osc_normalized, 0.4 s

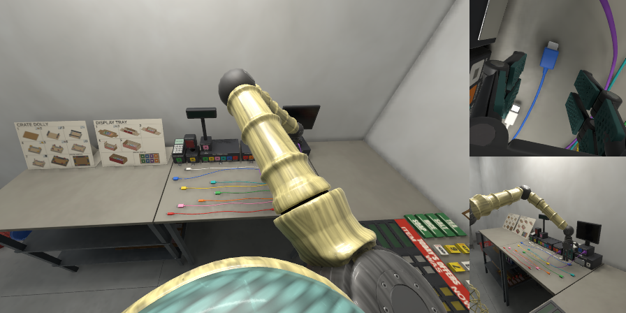R 623 -667 67, -1 -5 -100, -97 26 0, 60. Base. Head -27 42. Camera 125 -39 762, 66 -34 -67, -46 -89 0

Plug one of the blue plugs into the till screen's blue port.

[0.006, -0.004, -0.091, 0.000, 0.000, 0.000, 0.49, 0.000, 0.000, 0.000, 0.000, 0.000]
